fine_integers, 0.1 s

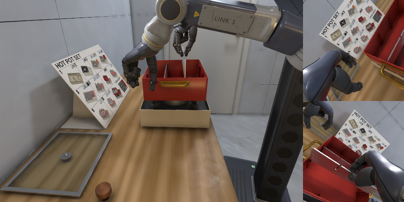R 327 191 260, 5 1 -100, 96 26 5, 0, tips 15 41 124, 23 54 125, 6 54 125, -10 43 56, -22 42 51. L 402 415 207, 0 0 -100, -97 26 0, 50, tips 15 -14 125, 24 -79 126, 6 -79 125, -10 -40 66, -21 -39 59. Base. Camera 176 883 399, 36 -83 -43, -93 -37 -5
32726,19068,26030,18850,24696,578,0,1489,4130,12427,2336,5436,12530,601,5444,12517,-1009,4347,5570,-2183,4176,5066,40184,41539,20690,-19155,24872,-17,4980,1524,-1416,12486,2368,-7894,12593,633,-7898,12548,-988,-4004,6603,-2103,-3944,5938,0,0,0

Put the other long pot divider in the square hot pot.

32683,19039,25579,18852,24695,585,38,1683,5695,11805,2182,4724,12247,573,4743,12140,-1021,4375,5548,-2132,4135,5106,40190,41521,20696,-19156,24874,-28,4981,1532,-1397,12486,2365,-7899,12591,630,-7904,12545,-997,-4011,6532,-2073,-3946,5947,0,5,0
